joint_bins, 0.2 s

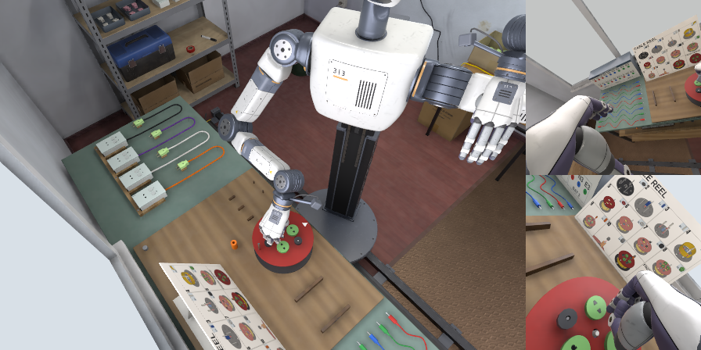R joints 26 28 -60 112 4 -84 66, 474 -82 118, 0 0 -100, 100 -6 0, 0, tips 21 44 81, 16 54 126, 6 43 75, -10 40 66, -23 39 59. L joints 129 88 -57 143 119 -110 60, 252 301 568, 0 0 -100, -100 0 0, 96, tips 15 12 123, 21 -106 124, 4 -106 125, -13 -107 122, -28 -104 102. Torso joints 826. Base. Camera 908 164 1177, -49 -32 -81, -46 89 -7

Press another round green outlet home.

116 148 132 145 129 133 130 0 128 128 128 129 124 127 128 128 128 128 128 128 128 128 128 126 129 126 128 126 129 126 255 128 128 128 128 128 128 128 128 128 128 128 128 128 128 128 128 128 128 128
